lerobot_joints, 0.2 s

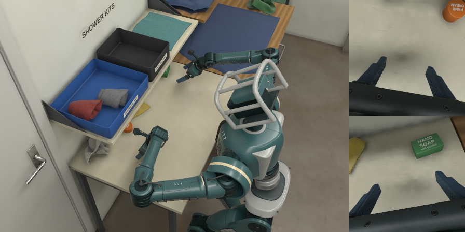R joints 88 87 -98 106 -108 36 23, 519 -446 873, 72 8 -69, 9 -100 -1, 110. L joints 91 36 -97 116 -118 76 -104, 480 95 855, 45 -6 -89, -14 -99 0, 80. Torso joints 298. Base. Camera -75 937 2255, 28 -59 -76, -91 -41 -1
{"right_j1.pos": 88.3, "right_j2.pos": 87.5, "right_j3.pos": -98.4, "right_j4.pos": 105.9, "right_j5.pos": -108.4, "right_j6.pos": 35.8, "right_j7.pos": 22.6, "right_grip.pos": 100, "left_j1.pos": 91.1, "left_j2.pos": 36.3, "left_j3.pos": -97.4, "left_j4.pos": 115.6, "left_j5.pos": -118.5, "left_j6.pos": 76.1, "left_j7.pos": -103.7, "left_grip.pos": 72, "t1.pos": 297.7, "forward.pos": 0.0, "left.pos": 0.0, "turn_left.pos": 0.0}

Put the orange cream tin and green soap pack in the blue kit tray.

{"right_j1.pos": 86.9, "right_j2.pos": 83.5, "right_j3.pos": -98.5, "right_j4.pos": 98.1, "right_j5.pos": -103.1, "right_j6.pos": 32.7, "right_j7.pos": 16.1, "right_grip.pos": 100, "left_j1.pos": 89.9, "left_j2.pos": 30.0, "left_j3.pos": -97.5, "left_j4.pos": 107.2, "left_j5.pos": -119.4, "left_j6.pos": 73.6, "left_j7.pos": -106.7, "left_grip.pos": 72, "t1.pos": 297.7, "forward.pos": 0.1, "left.pos": 0.1, "turn_left.pos": 0.0}
